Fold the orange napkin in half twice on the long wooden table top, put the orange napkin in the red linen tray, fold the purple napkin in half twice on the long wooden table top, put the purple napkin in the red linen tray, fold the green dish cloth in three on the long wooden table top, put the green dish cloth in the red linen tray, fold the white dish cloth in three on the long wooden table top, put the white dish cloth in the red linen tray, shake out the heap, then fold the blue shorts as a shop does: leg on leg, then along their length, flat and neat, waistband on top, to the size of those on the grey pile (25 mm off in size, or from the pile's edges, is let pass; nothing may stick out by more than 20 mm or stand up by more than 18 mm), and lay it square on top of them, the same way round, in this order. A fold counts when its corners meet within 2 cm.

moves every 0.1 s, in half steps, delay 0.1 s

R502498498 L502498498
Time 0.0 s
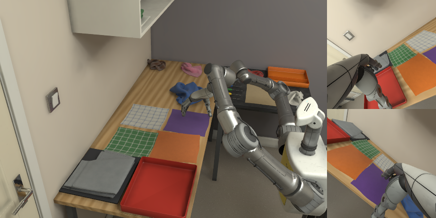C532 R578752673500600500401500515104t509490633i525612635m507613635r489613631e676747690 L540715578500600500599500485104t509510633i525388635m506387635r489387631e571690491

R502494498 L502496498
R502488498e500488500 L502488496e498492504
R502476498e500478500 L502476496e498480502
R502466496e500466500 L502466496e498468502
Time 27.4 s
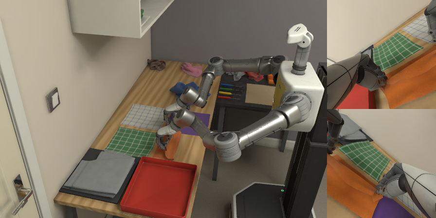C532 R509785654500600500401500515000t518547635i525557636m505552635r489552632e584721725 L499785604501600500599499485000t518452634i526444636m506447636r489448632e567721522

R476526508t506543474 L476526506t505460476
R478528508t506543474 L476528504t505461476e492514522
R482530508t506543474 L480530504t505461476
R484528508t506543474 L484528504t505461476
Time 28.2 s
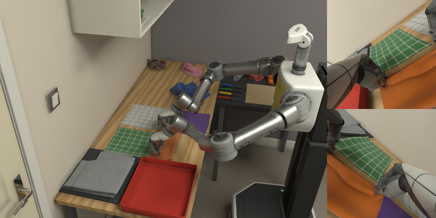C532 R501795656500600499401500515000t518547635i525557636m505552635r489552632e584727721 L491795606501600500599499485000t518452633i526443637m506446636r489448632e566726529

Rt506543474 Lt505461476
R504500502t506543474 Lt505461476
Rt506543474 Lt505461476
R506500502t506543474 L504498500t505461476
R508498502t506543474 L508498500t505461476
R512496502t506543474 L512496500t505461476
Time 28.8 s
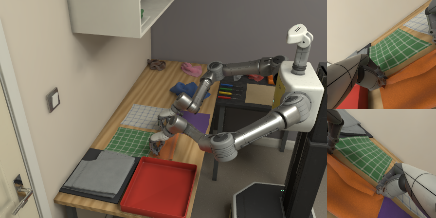C532 R501795656500600499401500515000t518547635i525557636m505552635r489552632e584727721 L492795606501600500599500485000t518452633i526443637m506446636r489448632e566726528

R514494502t506543474 L514494500t505461476
R516492500t506543474 L514492500t505461476
R516492500t506543474e498492502 L514492500t505461476
R514494500t506543474 L510494500t505461476
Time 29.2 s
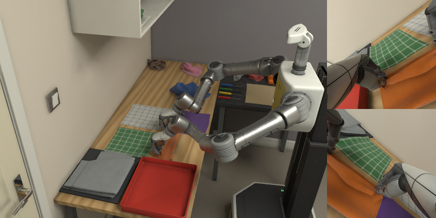C532 R504794656499600499401500515000t518547635i525557636m505552635r489552632e584726723 L494794606500600500599500485000t518452633i526443637m506446636r489448632e566726527

R510496500t506543474 L508496502t505461476
R506498502t506543474 L506496502t505461476
Rt506543474 Lt505461476
Rt506543474 Lt505461476
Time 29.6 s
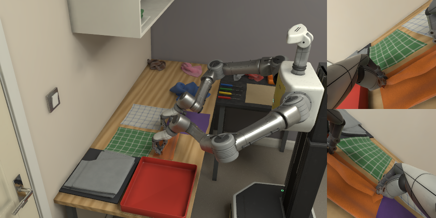C532 R505793656500600500401500515000t518547635i525557636m505552635r489552632e584726723 L495793606500600500599500485000t518452633i526443637m506446636r489448632e566726526

Rt506543474 Lt505461476
Rt506543474 Lt505462476
R502496500t503530484i497485492m501496496r500507501 Lt503474486i495517492m500505496r499493501
Rt498499497i500510500m502517501r499523502 Lt498504498i499494499m501486500r499481501
Rt495473500i500525500m502530502r500531500 Lt495528501i499474500m501475500r500470502
Rt494465500i499523499m501525500 Lt494535501i500473498m500469500r500472500
Ri500521499m500517499 Li499477498m500480499r501484498
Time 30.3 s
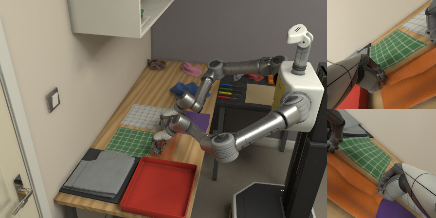C532 R505793656500600500401500515023t516535634i525573636m507574637r488577633e584726723 L495793606500600500599500485022t516466634i526428637m507428636r488424634e566726526

Rt498488499i500509499m500508498r500505499 Lt498512500i499492499m500491500r500494498
Rt500498500i500503500m500504500 Lt500502500
Rt500501500
Rr500501500
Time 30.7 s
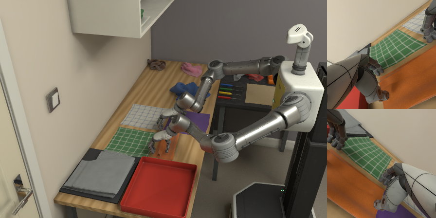C532 R505793656500600500401500515054t513516634i524586635m507585635r489586631e584726723 L495793606500600500599500485054t513484634i525414635m507414636r488414631e566726526

hold
L502496500
R502496502
L502496500
R502494502 L504496500
L502494500
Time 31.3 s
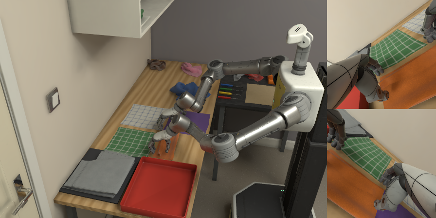C532 R505793656500600500401500515054t513516634i524586635m507585635r489586631e584726723 L495793606500600500599500485054t513484634i525414635m507414636r488414631e566726526

R502496500
R504496500 L502496502
hold
hold
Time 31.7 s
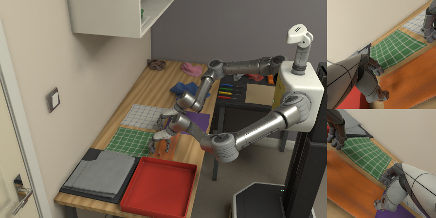C532 R505792656500600500401500515054t513516634i524586635m507585635r489586631e584725723 L495792606500600500599500485054t513484634i525414635m507414636r488414631e566726526

L502496500
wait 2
R502490500 L504490500
R504480502 L506480498
R508468502 L506470498
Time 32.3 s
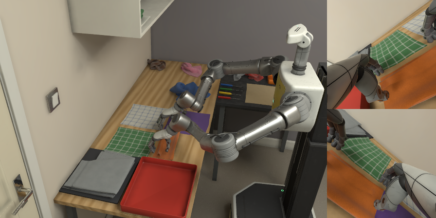C532 R505790656500600500401500515054t513516634i524586635m507585635r489586631e584725724 L496790606500600500599500485054t513484634i525414635m507414636r488414631e566725526

R510462502 L508462498e496474496
R512456502 L508454496
R512452504 L510450496
R510452504 L510454496
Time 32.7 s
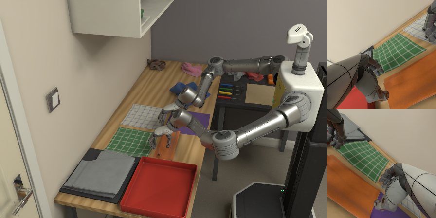C532 R507782657499600500401499515054t513516634i524586635m507585635r489586631e585720726 L497782605500600500599500485054t513484634i525414635m507414636r488414631e566719523

R508458502 L508456498
R508468502e498476504 L506466498
R506476502 L504476498
R504486500 L504486500
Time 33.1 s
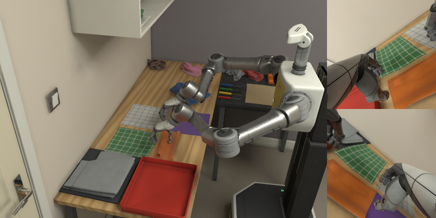C532 R509775657499600500401500515054t513516634i524586635m507585635r489586631e584715728 L498775604500600500599500485054t513484634i525414635m507414636r488414631e566715522

hold
hold
hold
R508502496t501503500i500497500m500496500r500496500 L508502500t501496500i500503500m500504499r500504500
R516508492t501507500i500493500m500495500r500493500 L514508498t501495500i500507500m500508499r500505500
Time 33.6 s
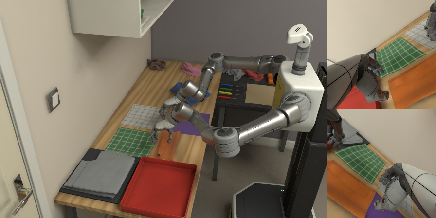C532 R509774657500600500401500515054t513516634i524585635m507585635r489586631e584715728 L498774604500600500599500485054t513484634i525414635m507414636r488414631e567715521

R522514488t502510500i500494500m500495500r500495500 L522516494t501495500i500510500m500505500r500505500
R524520484t501504500i500496500m500495500r500495500 L526520494t501496500i500505500m500504500r500505500
R528524482t500503500i500496500m500495500r500496500 L530526492t501497500i500504500m500504500r500505500
R528528482t500499500i501500500m500499500r500496500 L530530492t500497500m500504500r500504500
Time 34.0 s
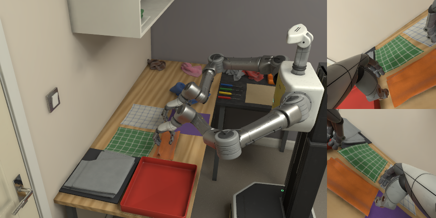C532 R513778654500600500401500515039t514524634i524579635m507579635r489579631e585719727 L503778603500600500599500485040t514478634i525423635m507421635r488421631e569718519

R526532484t501511498i500494499m500498499 L526532494t500497500e508516492
R522534486t500499500i500499500m500499500 L524532496t500498500i500502500
R518534490t499500500m500499500 L520534496t501488498i500508499m500503499
R516536494t500511498i499494499m500495499 L516536498t500499500i501500500m500501500
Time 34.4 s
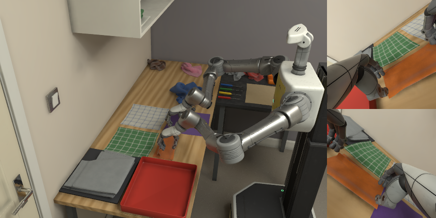C532 R518785650500600500401500515032t515527633i525575635m506576635r489576631e585724725 L508785602500600500599500485034t514475634i525425635m507424635r488424631e571722517

R512536498t500499500i500500501m500499500e502520494 L512536500t500494499i500502499m500502499
R510538500t500504500i500498500m500498500 L512536500t499505501i500496500m500499500
R506536500t499493502i501503501m500502501 L508534500m500499501
R506532500 L506532500t499504501i500497501
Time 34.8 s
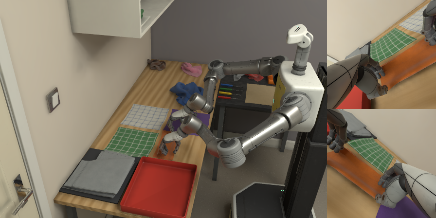C532 R520794649500600500401500515028t515530633i524573635m506574635r489576631e586729725 L510793601501600500599499485029t515472634i525427635m507426634r488424631e572727517

R504526500 L506526500
R504520502i500501500 L504518502
R502508502 L502508502
R502502502
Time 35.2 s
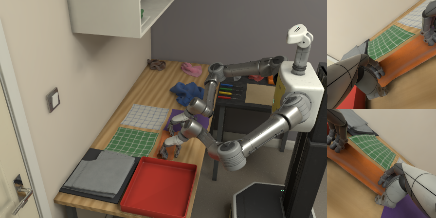C532 R520798649500600500401500515033t515526635i525575635m506575635r489576631e587732724 L510798601500600500599500485033t514474634i525425635m507425635r488424631e572730518

Lm500499500
hold
Rt501503500i500498500m500498500r500498500 Lt500497500i500502500m500501500r500502500
Rt501506500i500495500m500495500r500495500 Lt501494500i500505500m500504500r500505500
Rr500495500 Lr500505500
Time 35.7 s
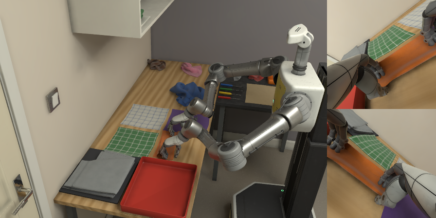C532 R520798649499600500401500515030t515527635i525573635m506573635r489574631e587732724 L510798601500600500599500485029t515472634i525427635m507426635r489426631e572730518

Rt501506500i500495500m500495500r500495500 Lt501495500i500505500m500504500r500505500
Rt501506500i500495500m500495500r500495500 Lt501496500i500505500m500504500r500505500
Rt501507499i500495500m500495500r500495500 Lt501496500i500505500m500504500r500505500
Rt501508499i500495500m500495500r500495500 Lt501496500i500506500m500504500r500505500
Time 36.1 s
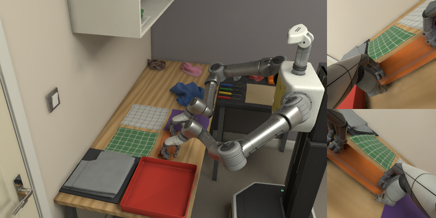C532 R520798649500600500401500515019t515532635i525567636m506567635r489567631e587732724 L510798601500600500599500485019t516467634i525432636m507432635r489433632e572730518

Rt501507499i500495500m500495500r500495500 Lt501496500i500506500m500504501r500506500
Rt501504500i500495500m500495500r500495500 Lt501495500i500506500m500504501r500506500
Rt501504500i500495500m500495500r500495500 Lt501494500i500507500m500504501r500506500
Ri500494500m500495500r500495500 Lt501494500i500507499m500505500r500506500
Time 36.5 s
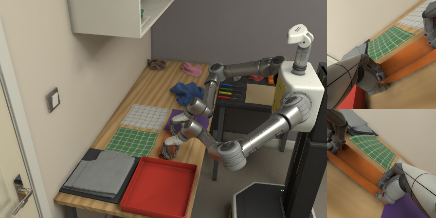C532 R520798649499600500401499515006t517539634i525561636m507561635r489561631e587732724 L510798602500600500599500485010t516463635i525438636m507436636r489440632e572730518

Rt501504500i500494500m500495500r500495500 Lt501494499i500508499m500506499r500506500
Rt501504500i500494500m500495500r500494500 Lt501494500i500507499m500506500r500506500
Rt501504500i500494499m500495500r500494500 Lt501494500i500506499m500505500r500505500
Rt501505500m500494500 Lm500505500
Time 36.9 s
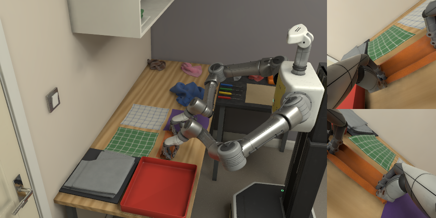C532 R520798649499600500401499515000t517542635i526555636m507555636r489554632e587732724 L510798602500600500599500485000t517459636i526445636m507442636r489447632e572730518

Rt501506500 Lt501497499m500506500
Rt501511496i498493497m500496498 Li499502500m500506500
Rt504529488i495483493m499490495r500499500 Lt503478492i496510496m499505497
Rt506543477i492476488m498485492 Lt505461483i494518492m499508494
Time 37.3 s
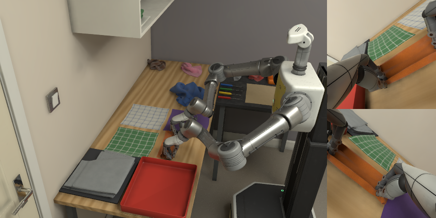C532 R520798649499600500401499515000t517543635i524554636m507554636r489552632e587732724 L510798602500600500599500485000t517460636i525447635m507446636r489448632e572730518

Rt507546473i493473485m498485491 Lt507449472i493525487m499512492
R502504502t507546473i495472485 L502504498t507451472
Rt506544474i493474486 Lt507452472
Rt506544474 Lt507452473
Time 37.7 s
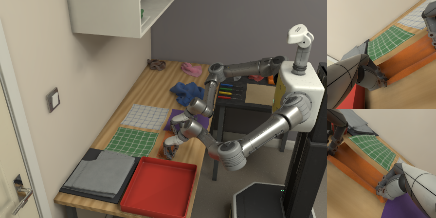C532 R520798649500600500401500515000t518545635i525553635m506551635r489551632e587732724 L510798602500600500599500485000t517457635i525447635m509444636r489448632e572730518

Rt506544474 Lt507452473
Rt506544474i492474486 Lt507452472
R502504502t506544474 Lt507452472
Rt506544474 Lt507452472
Rt506544474 Lt507452472
Rt506544474 L502506498t507452472
Rt506544474 Lt507452472
Rt506544474 Lt507452472
Rt506544474 Lt507452472
Rt506544474 Lt507452472
Rt506544474 Lt507452472
Rt506544474 Lt507452472
Rt506544474 L500504498t507452472
R498496502t506544474 L500498498t507452472
R496486502t506544474 L498488496t507452472e496486500
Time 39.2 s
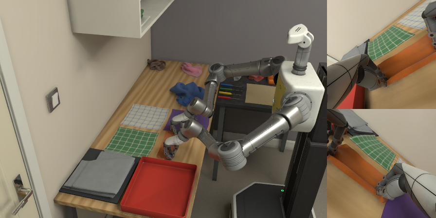C532 R520798649500600499401500515000t518545635i526553635m506551635r489551632e586732724 L510798602500600500599500485000t517457635i525447635m509444636r489448632e572730518

R494472502t506544474 L496472496t507452472m496515492e494476498
R492458500t506544474 L494458498t507452472
R490452500t506543474e488468496 L494450498t507452472i492526486
R490452500t506542474e490466498 L492448498t507452472
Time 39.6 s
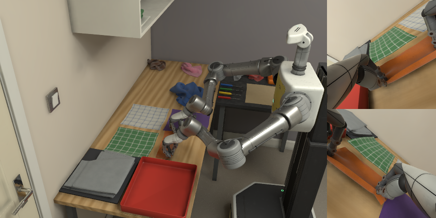C532 R518792649500600500401500515000t518547634i526554636m506553635r489551632e585727724 L509792601500600500599500485000t517457635i526446636m509444636r489448632e571724517

R486448502t506542474 L488448498t507452472
R484448500t506542475 L486448498t507453473
R486452500t506541475m499486492 L484448498t507453473
R482448500t506541475 L484448498t507453473
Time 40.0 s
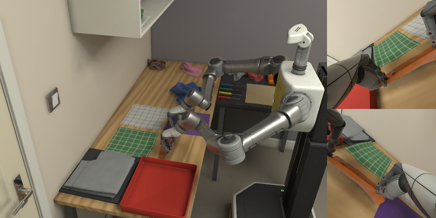C532 R514782649500600500401500515000t518547634i526554636m506552635r489551632e583720723 L506782600500600500599500485000t517456635i526446636m509443636r489448632e570718516

R482448500t506541475 L484448496t507453472
R482450500t506541475e488464488 L482450496t507453472
R478450500t505538476 L478450496t507453472
R478450498t505536477m500497499 L478452498t507453472e492470508
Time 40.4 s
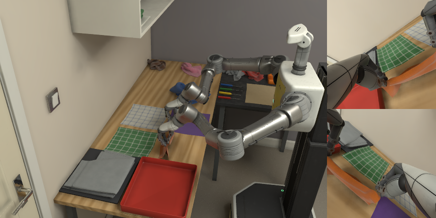C532 R510771648500600500401500515000t519552632i527555636m505541629r489551632e581713722 L502771599500600500599500485000t517456635i526446636m509443636r489448632e569712516

R480454498t505536477m500498499 L480454498t507453472e490470512
R482460498t505535477 L482460498t507452472e492476510
R486468498t499493502i498499499m501514506r500504500 L486468498t507452472
R490478498 L490478500t507452472
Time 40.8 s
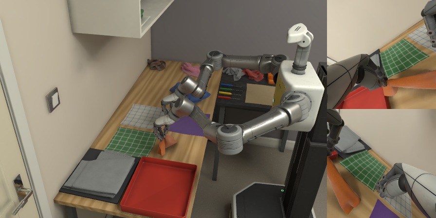C532 R505763648500600500401500515000t519553632i527556636m505541629r489551632e580708720 L497763599501600500599499485000t517456635i526446636m509443636r489448632e568706517

R494486500t499494502 L496484500t507452472
Rt503513494i496488495m500502500 L500494500t507452472
Rm500501500 Lt507452472
R504498502t501507496i497490496m500502501 Lt507452472
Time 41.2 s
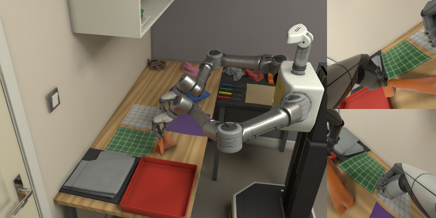C532 R504761647500600500401500515000t519552632i526558636m506549632r489555632e580707719 L496761598501600500599499485000t517456635i526446636m509443636r489448632e568705518

Rt500500499i498494498m500504502 Lt507452472
Rt499497500i499496499m500505503 Lt507452472
Rt499497500 Lt507452472
Lt507452472
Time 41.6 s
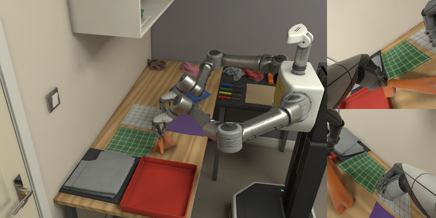C532 R504761648500600500401500515000t519549632i527558636m506549633r489555632e580707720 L496761598500600500599500485000t517456635i526446636m509443636r489448632e568705518

Rt500498500i499497499r500501500 Lt507452472
R504502502498502500500t498489502i501507501m501514504r500509501 Lt507452472
R506504502496504500500t495469503i502525503m501530505r500527502 Lt507452472
R508508500492504502500t493457502i501537502m500541504r500539500 Lt507452472
R510512500490504502500t494464499i500528499m500534499r500530499 Lt507452472
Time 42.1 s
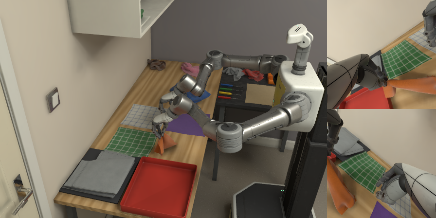C532 R505762647499600497401500517041t514522635i528581639m507578638r489580634e580709720 L496761598501600500599500485000t517456635i526446636m509443636r489448632e568705518

R512516500488506504500t497480499i497519497 Lt507452472
R512516500486508504500t499493499i498508497m500508498r500506499 Lt507452472
R512518500486508502500t500499500 Lt507452472
R512518498486506502500 Lt507452472
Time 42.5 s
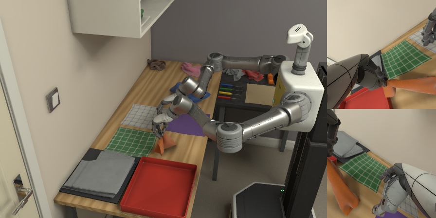C532 R507765647497599487402500522079t511503633i526598636m506598636r489597632e582714724 L496761599501600500599500485000t517456635i526446636m509443636r489448632e568705518

R512518496486506504500i499500500 Lt507452472
R512518496486506504500t500501500 Lt507452472
R512518496486506504500i499499500 Lt507452472
R512520494486506502500 Lt507452472
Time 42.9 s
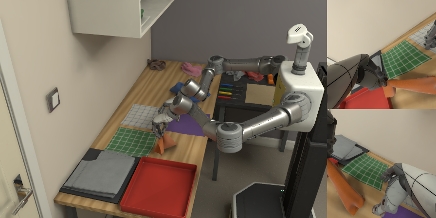C532 R508770645493597478404499526078t511504633i525598636m506598636r489598632e585720726 L496761599501600500599500485000t517456635i526446636m509443636r489448632e568705518

R512518494488508502500 Lt507452472
R512518492488506504500 Lt507452472
R512518490488506504500e508526502 Lt507452472
R510520488488506504500 Lt507452472
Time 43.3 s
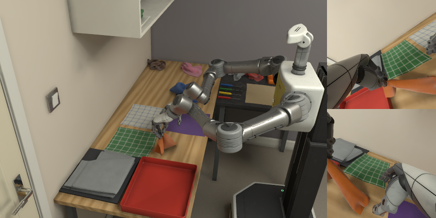C532 R510774643490595470405500531078t511504633i525598636m506598636r489598632e587726727 L496761599501600500599499485000t517456635i526446636m509443636r489448632e568705518

R510520486490506504500 Lt507452472
R510518486490506504500 Lt507452472
R510516484488506504500 Lt507452472
R510518484488504504500 Lt507452472
